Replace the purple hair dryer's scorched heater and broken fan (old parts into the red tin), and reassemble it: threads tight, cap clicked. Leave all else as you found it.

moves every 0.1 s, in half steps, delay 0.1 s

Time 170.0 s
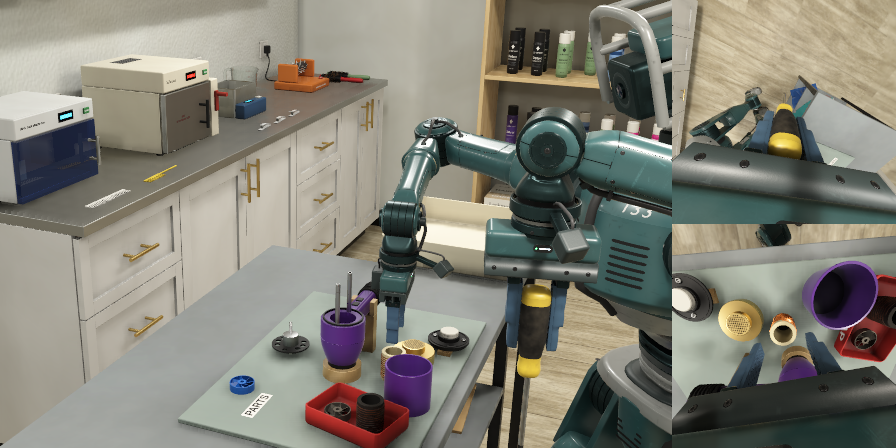C520 R526680600500600500478500402059e549606669 L548608453500600499401500516029e619569434

R500516500
R500508500500500500500
hold
hold
hold
R497522499
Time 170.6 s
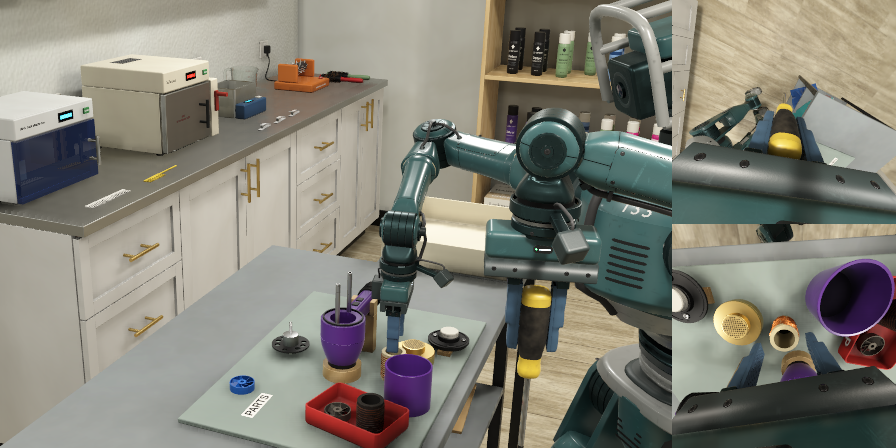C520 R526683601500600500479500402059e548607669 L548608453500600499401500516029e619569433

R497544499
R498540501
R498520501
R500508500
hold
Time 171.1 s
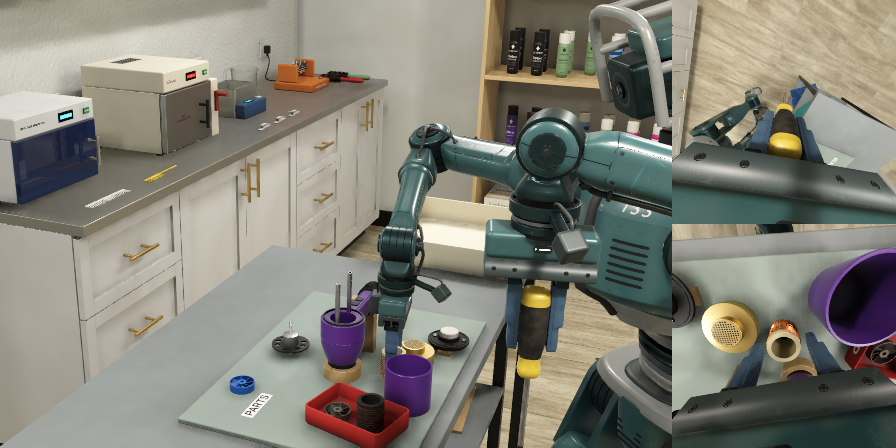C520 R525690601500600500479500402059e547609668 L548608453500600499401500516029e619569433

hold
R500500500500500500460
R500500500500500500460
R500500500500500500460
R500500500500500500460
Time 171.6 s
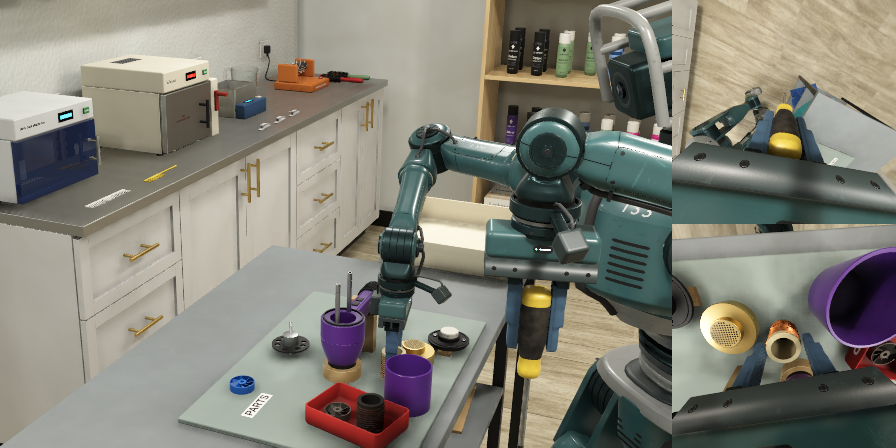C520 R525691601500600500479500402046e546609667 L548608453500600499401500516029e619569433

R500500500500500500490
R500500500500500500490
R500500500500500500490
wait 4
R500476500500510500500
R499452498500524500500
R499444494500550500500
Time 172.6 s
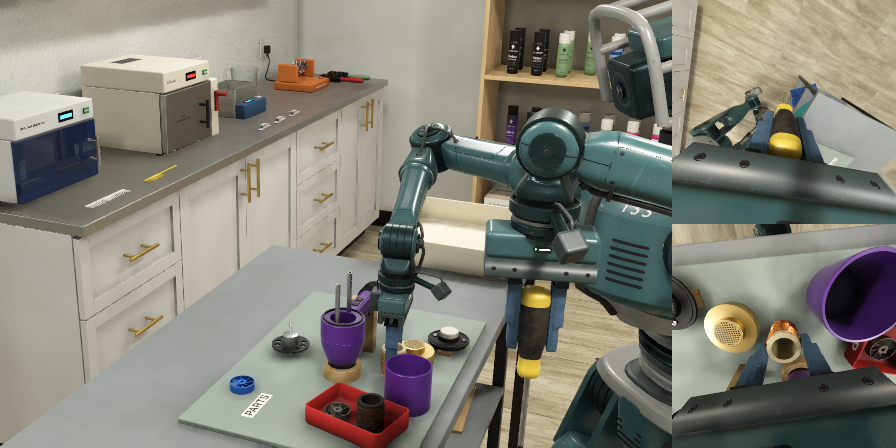C520 R525689601500600500476500403045e547608668 L548608453500600499401500516029e619569433

R498446492500574500500
R497450490500584500500e500484500
R499454489500586500500e497484499
R499454489500588500500e496488497
R497454490500588500500e496490497
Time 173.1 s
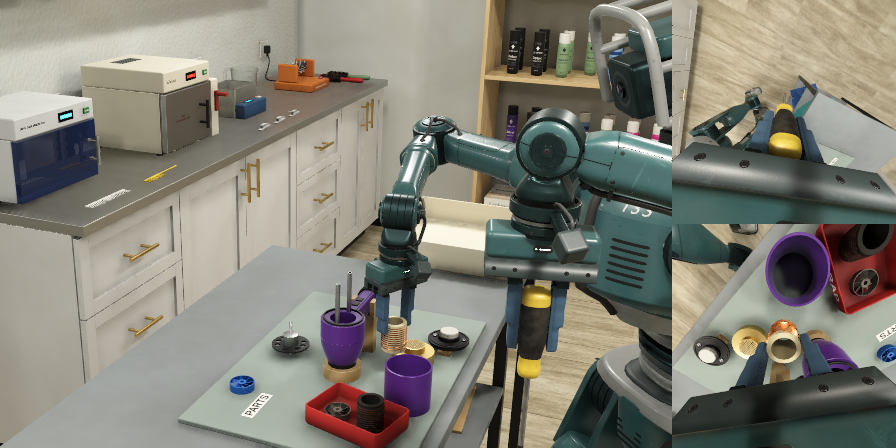C520 R525673598500600500417500445045e548605668 L548608453500600499401500516029e619569433

R495456491500588500500e494484494
R493458492500586500500
R484460495500580500500
R470464503500570500500
R450476514498548501500
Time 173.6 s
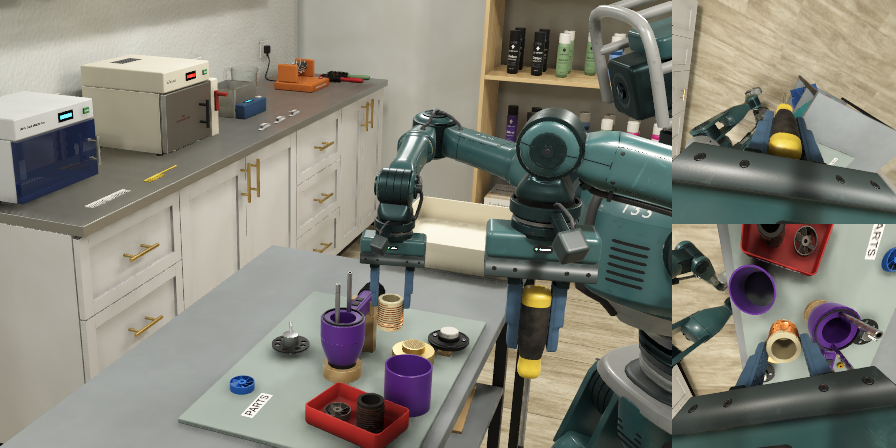C520 R522661596500600500402500520045e546601667 L548608453500600499401500516029e619569433

R437490523498526501500
R442498523500510500500
R453500519
R460500515
R462500514
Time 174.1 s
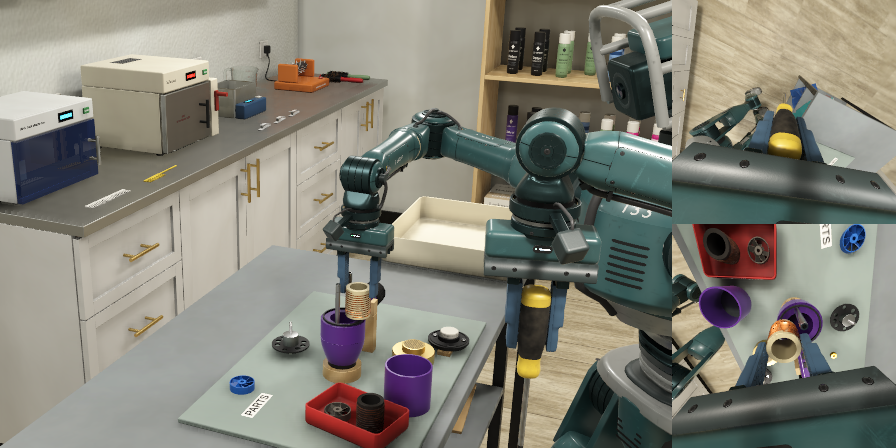C520 R507659601500600500407500538045e545601666 L548608453500600499401500516029e619569434

R472506511
R482512508
R491512505
R498508501
hold
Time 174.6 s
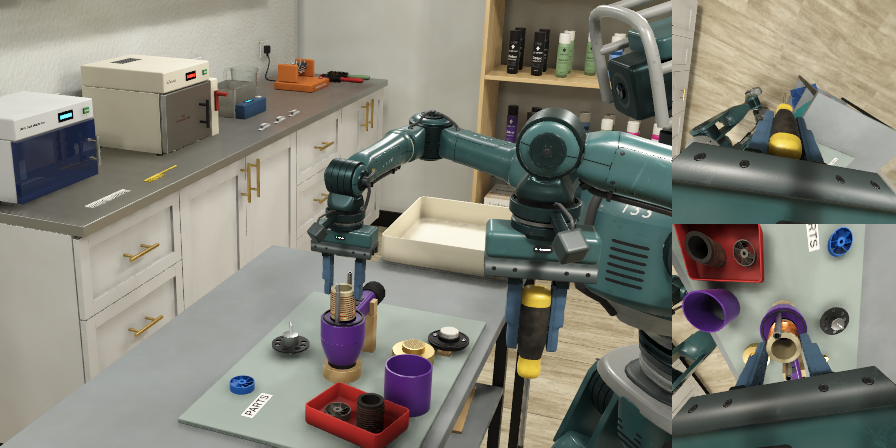C520 R502661604500600500407500537045e544602665 L548608453500600499401500516029e619569433

hold
R500500500
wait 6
R501506502
R501512502
R501510502
R500506500
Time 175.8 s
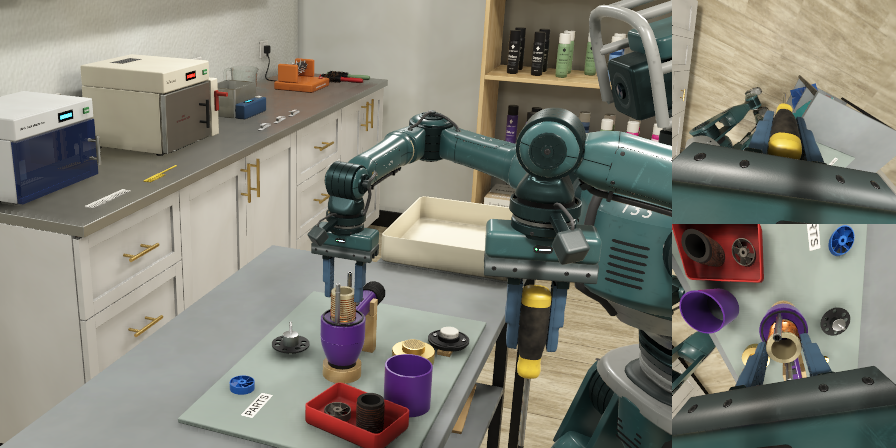C520 R502663604500600500407500537045e544602665 L548608453500600499401500516029e619569433

R500504500
hold
hold
hold
R500518500e500496500
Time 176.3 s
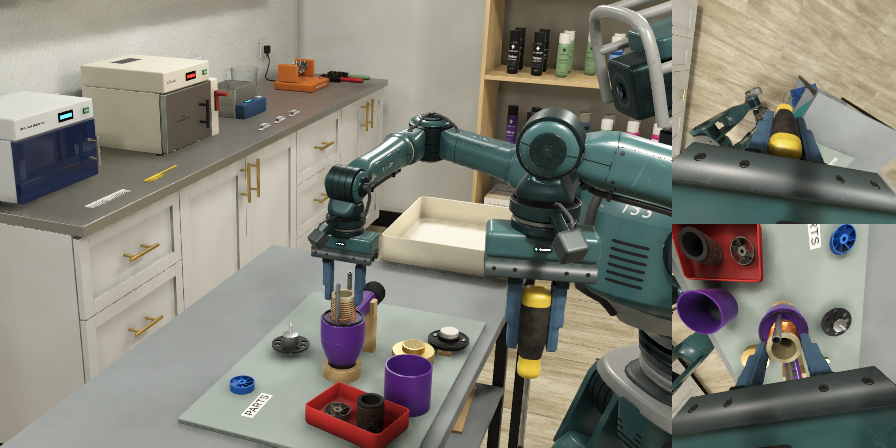C520 R502664604500600500407500537045e544602665 L548608453500600499401500516029e619569433

R500538500
R500534500
R500520500
hold
R500502500
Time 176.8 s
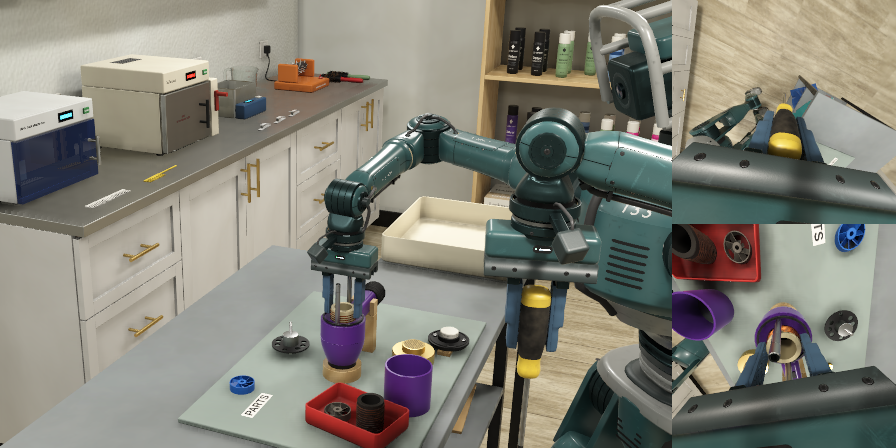C520 R502671604500600500407500537045e544603665 L548608453500600499401500516029e619569433

hold
hold
hold
R502502499500500500514
hold
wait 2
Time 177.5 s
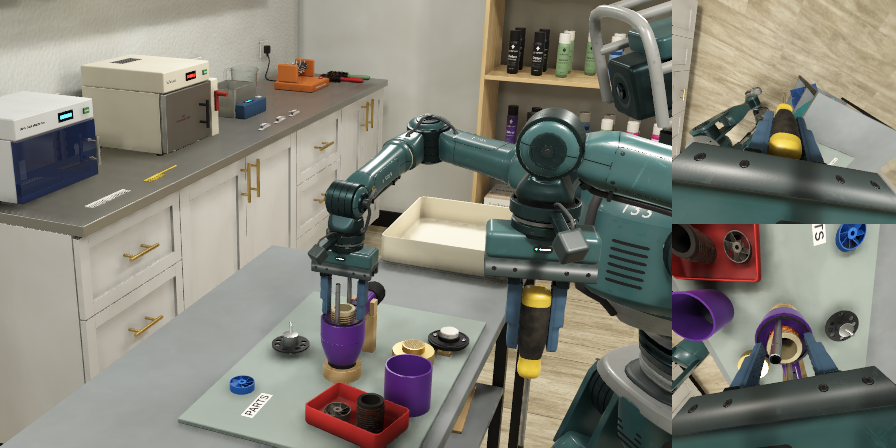C520 R502671604500600500407500537059e544603665 L548608453500600499401500516029e619569433

R500496500
R500474500
R498448501
R498428501
R497422504500502500497
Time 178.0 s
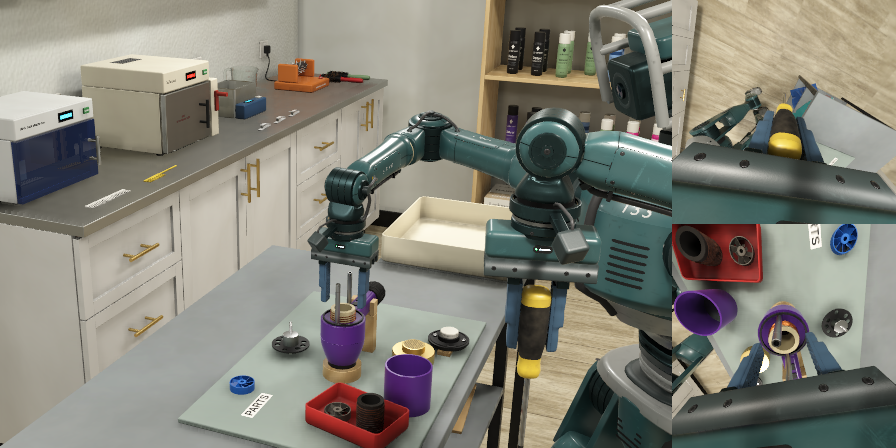C520 R502663604500600500407500537059e544602665 L548608453500600499401500516029e619569433

R485432515
R467450532500500500494
R442474552
R423496567502500499495
R419522572e491500491
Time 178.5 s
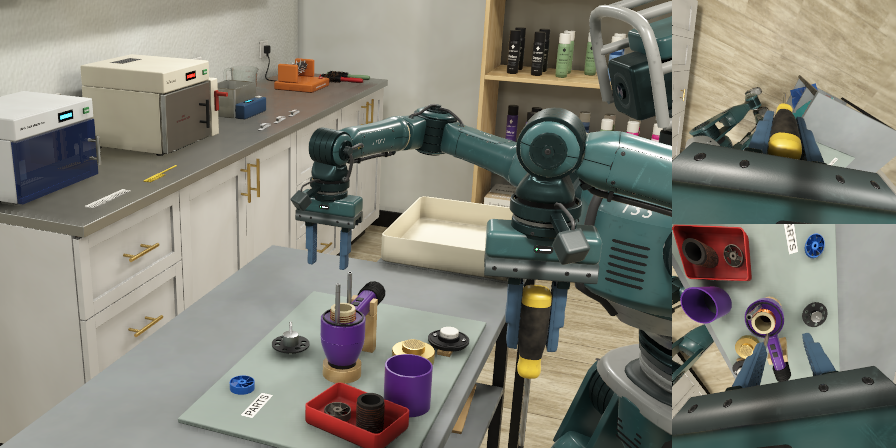C520 R492650613500600500407500538047e545599666 L549608453500600499401500516029e619569433

R423544567500500500500e487504489
R442574548e487514489
R467602527
R486606512
R495592503501500502497
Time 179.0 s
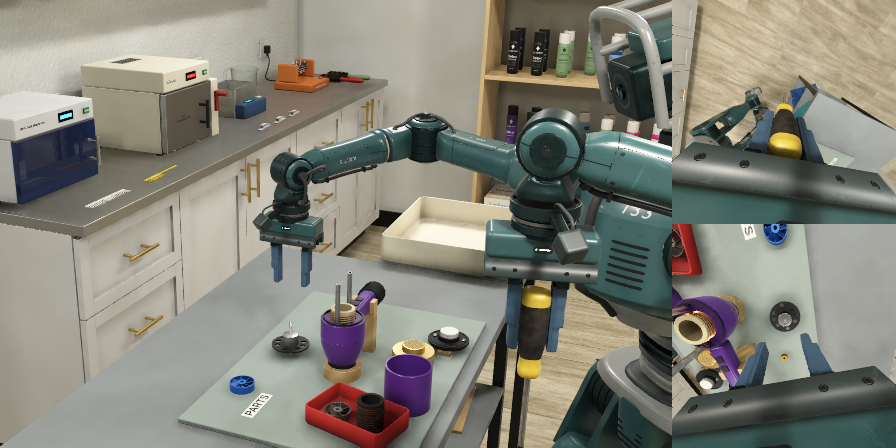C520 R477668626501600500408501538046e542602663 L548608453500600499401500516029e619569434

R499564498
R502536499
R500516500
R500508500
hold
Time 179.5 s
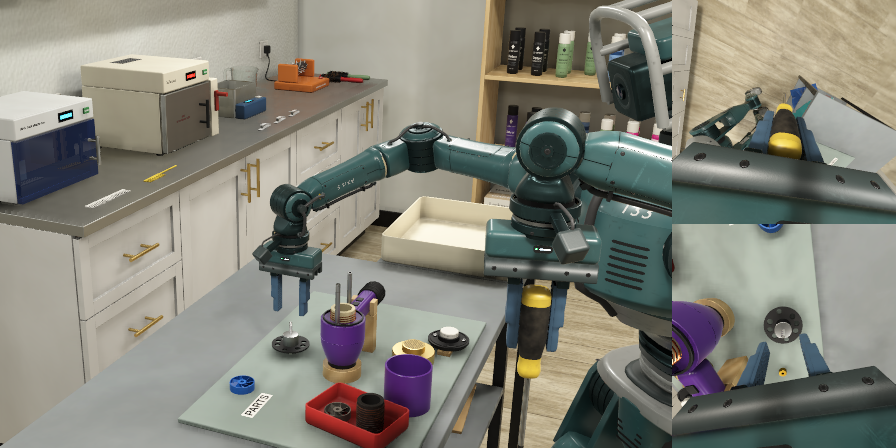C520 R477680626500600500408500538043e540607662 L548608453500600499401500516029e619569434

R502502499
hold
hold
hold
R500526500500498500500
R500550500
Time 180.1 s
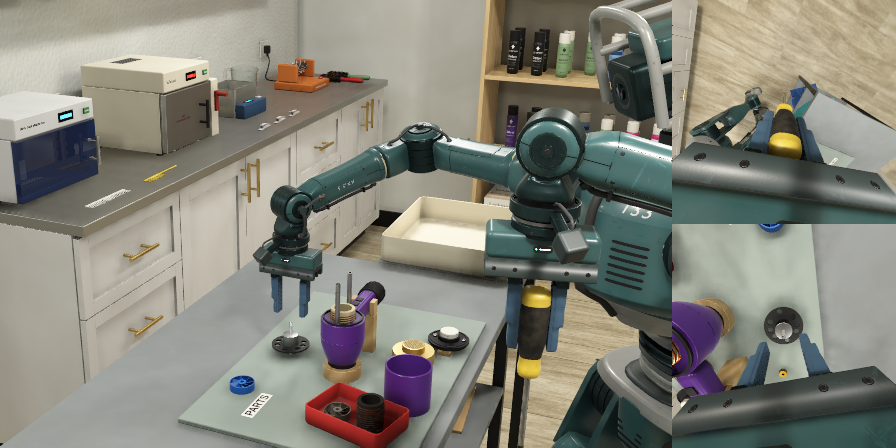C520 R477681626500600500407500538043e540607662 L548608453500600499401500516029e619569434

R500562500
R499560498500498500500
R502544499
R502524499
R500510500
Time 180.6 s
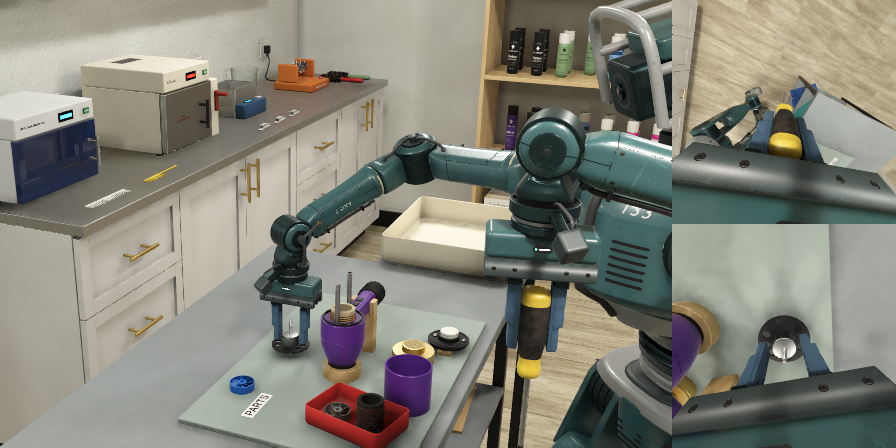C520 R477696626500600500407500536043e538612659 L548608453500600499401500516029e619569434

hold
hold
R500498500500500500460
R500498500500500500460
R500500500500500500460
hold
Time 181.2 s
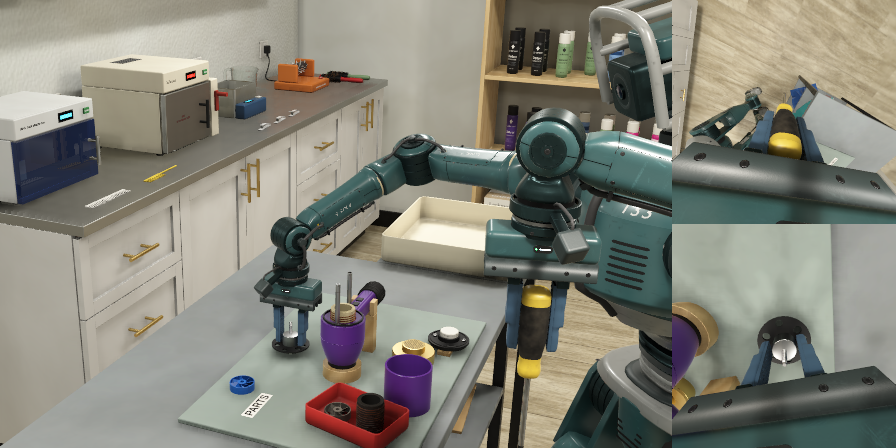C520 R477696626500600501407500536031e538612659 L548608453500600499401500516029e619569434

hold
hold
R500472500
R500440500
R500406500e514466517
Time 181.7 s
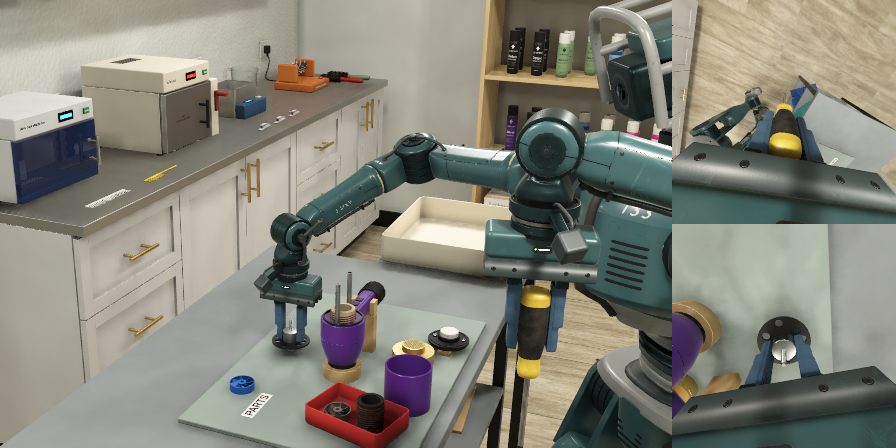C520 R477692626500600500407500536029e538611659 L548608453500600499401500516029e619569434

R501386502e515460515
R500376500e514462513
R502376499e512468509
R504374495e506468503
R513378491e504464500
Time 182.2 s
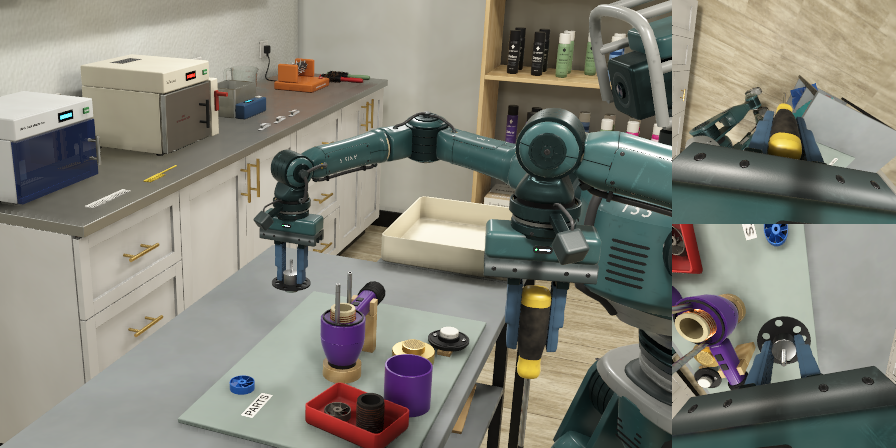C520 R477660625500600500407500536029e542602663 L548608453500600499401500516029e619569433

R535398472
R558422448
R576454431500502500500
R587488425
R576526435
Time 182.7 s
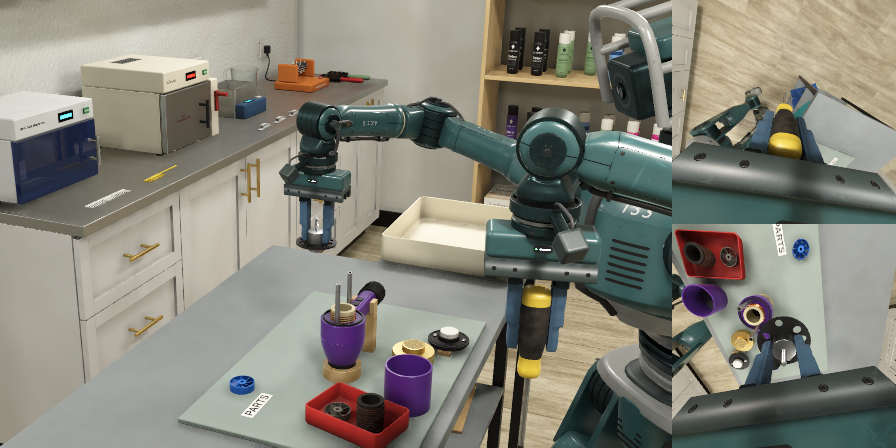C520 R491639613499600500407499537029e545595665 L548608453500600499401500516029e619569433

R556550449
R531550469
R512536489
R504522498
R500512500
